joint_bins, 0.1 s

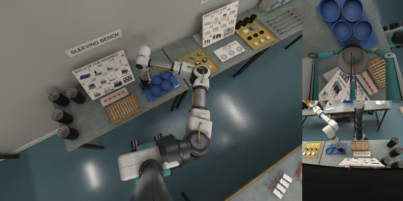R joints 79 32 -89 93 80 -86 -73, 617 -118 156, -1 0 -100, -70 71 0, 83, tips 0 -48 199, 42 25 199, -40 24 199. Torso joints 438. Base. Camera 38 -22 1157, 35 -8 -93, -24 -97 0

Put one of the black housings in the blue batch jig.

128 128 128 128 128 128 128 99 128 128 128 128 128 128 128 128 128 128 128 128 128
